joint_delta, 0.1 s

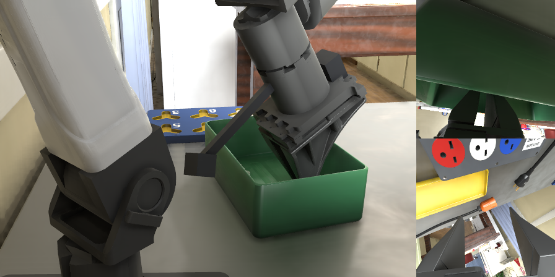R joints -29 -11 120 53 52 -36, 322 -349 114, 50 43 -75, -30 90 31, 75. L joints 44 -17 145 23 79 -19, 228 113 19, 20 -46 -86, 91 41 0, 11. Camera -246 215 267, 93 0 -38, 0 -100 -1

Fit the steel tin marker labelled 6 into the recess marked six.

L475501419603496478490
